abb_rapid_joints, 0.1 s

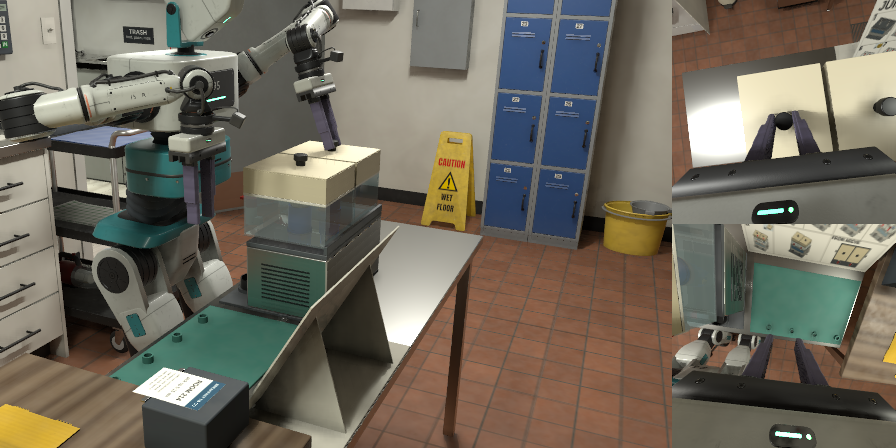R joints 108 83 -94 127 100 -100 45, 330 -356 272, 1 0 -100, -1 -100 0, 40. L joints 130 26 -107 114 104 -76 82, 436 72 350, 34 0 -94, -2 -100 -1, 31. Torso joints 361. Base. Camera 1041 -1440 687, -34 88 -32, 93 37 3
T_ROB_R: MoveAbsJ [108.1,83.5,-94.0,126.8,99.8,-99.6,44.6], vmax, fine, tool0;
T_ROB_R: g_MoveTo 40.3;
T_ROB_L: MoveAbsJ [129.9,26.1,-107.0,113.8,103.5,-75.8,82.0], vmax, fine, tool0;
T_ROB_L: g_MoveTo 31.0;
Set_torso [361.4];
Set_base [0.0,0.0,0.0];

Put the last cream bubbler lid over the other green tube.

T_ROB_L: g_MoveTo 46.0;
Set_base [-0.1,0.0,0.0];
